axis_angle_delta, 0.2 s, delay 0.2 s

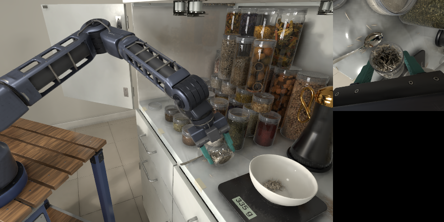R 792 233 43, 46 9 -88, 72 54 43, 67. Camera 818 -293 453, -33 83 -46, 93 37 0

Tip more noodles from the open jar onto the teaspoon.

position: -0.1 0.1 -0.3; rotation: -0.80 -0.60 0.07 5.7; gripper: 6.1
